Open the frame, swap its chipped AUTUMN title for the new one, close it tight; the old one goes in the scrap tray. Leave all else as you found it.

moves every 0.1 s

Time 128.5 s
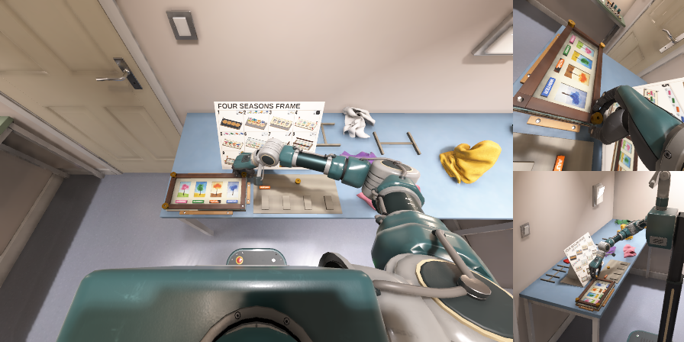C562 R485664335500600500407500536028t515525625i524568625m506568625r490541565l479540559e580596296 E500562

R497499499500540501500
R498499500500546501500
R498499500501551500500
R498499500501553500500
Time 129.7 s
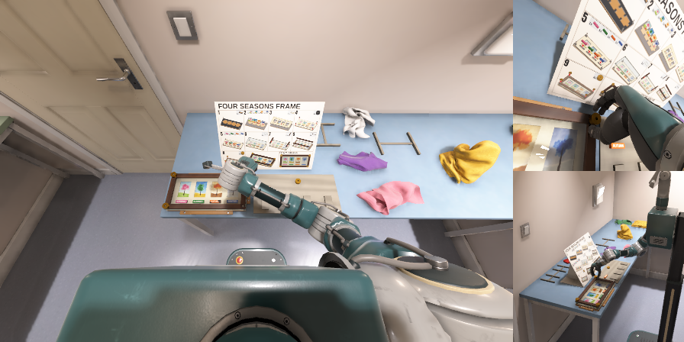C562 R485664336499600500534500594028t515525625i524568625m506568625r490540566l479539559e551626274 E500562

hold
Rt500506500i500495500m500495500
R499500499500499500500
R499500499500496500500i500495500
R499499499500492499500t501506498i500498499m500498499
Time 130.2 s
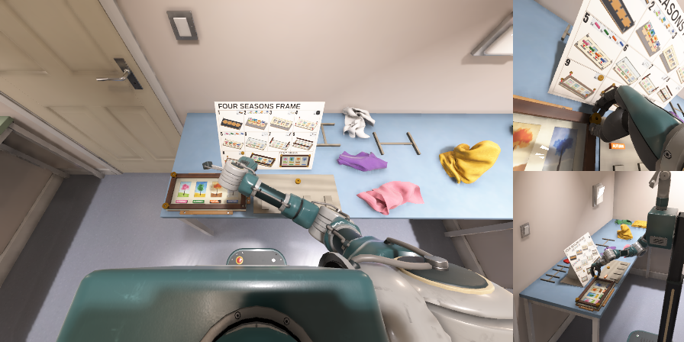C562 R485664336499600500533500594020t515529625i524564625m506565625r490540566l479539559e551625274 E500562

R499499499500483499500t501513496i499495498m500495498r500500497l500500498e519494506
R499500499500472500500
R499499499500460500500t501514495i499494498m500493497l501500497
R499499498501451500500t501517495i499493498m500492497r500500497e547475516
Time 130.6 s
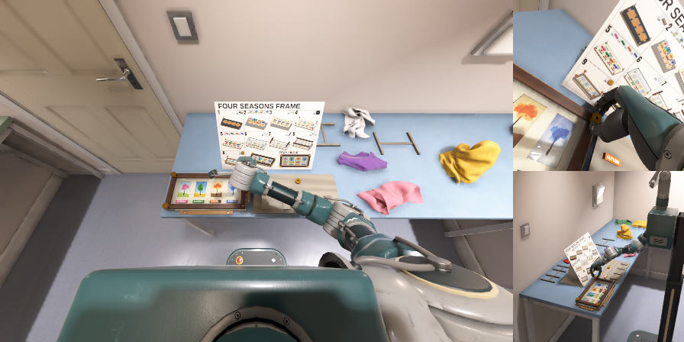C562 R485664336500600500501500600017t516532624i523563625m506564625r491540563l479539558e563621277 E500562

R499499498501448500500t501519494i499492498m500491497l501501498
R499500498500448500500t501521493i499491498m500490496r500500497l500500498
R499500498499450500500t501521492i498490497m500489495r500500497l500500498
R499500498499452500500t501519493i498491497l500500498
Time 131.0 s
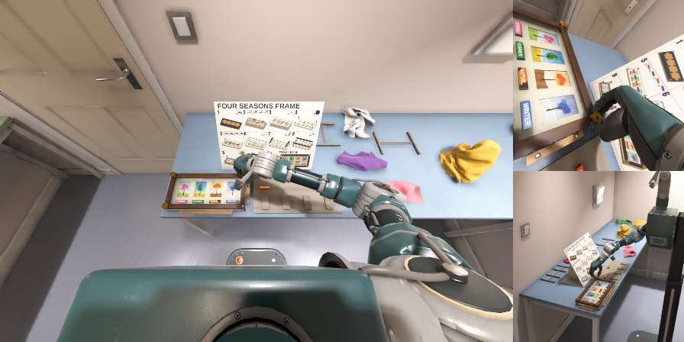C562 R485664336501600500425500566015t515533624i524562625m505564625r491540560l479539554e578606287 E500562

R499501498499456500500t501516494i499493497m500491496r499501497l500501498
R500501498500460500500i499494498l500501498
R500500498500461500500
R500501498499460500500t501520493i499492498m500490496r500501499l500501499
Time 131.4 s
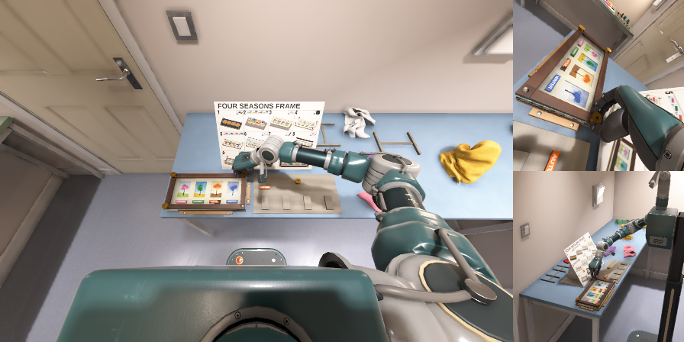C562 R486664336501600501400500510015t515532623i524562624m505563624r490541557l479541552e579593299 E500562

R499501498499458500500t501521492i499491497l500501499
R499501498500455499500r500501499
R499501499500451499500m501489496r500501499
R499501499499448499500
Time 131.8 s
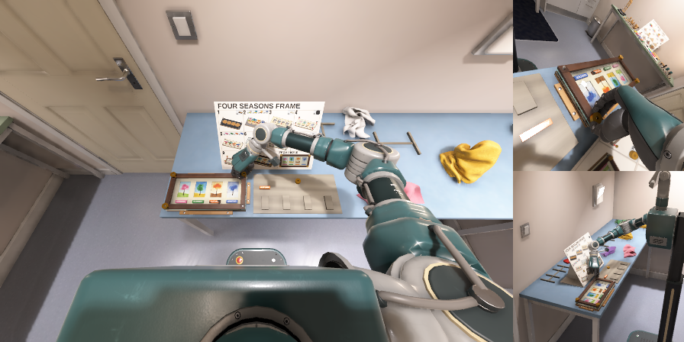C562 R486664336500600501416501446015t515533623i524562624m505563624r490542556l478542551e566591306 E500562

R499501498499447499500
R499501498500447499500e448490516
R499501498500447498500t500519493i498493498m500490496r500501500
R499501498500447498500
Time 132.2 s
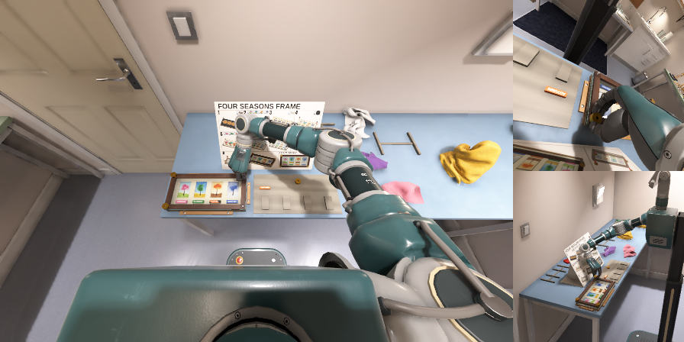C562 R486664336499600501479500402015t515532624i524561624m506563624r490542556l478542551e546588313 E500562

R499500499500447498500t500518494m500491497
R500500499500454498500i498494498
R500500498501467498500t500517494
R499500498501480499500t500516495m500491496
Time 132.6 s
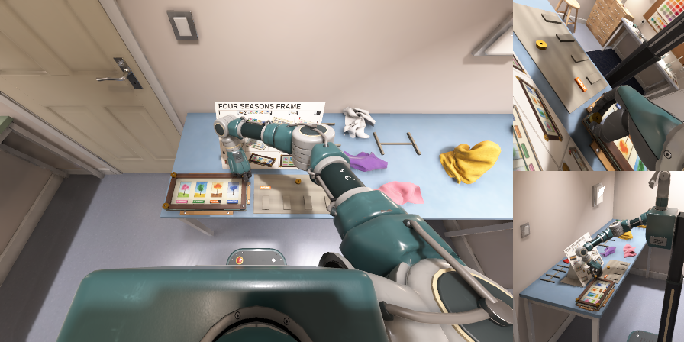C562 R486664337499600500543501410016t515532624i524562624m506564625r490543556l478542551e533585315 E500562

Ri499494498m500492496
Re497504498
hold
Rt501518494m500491497
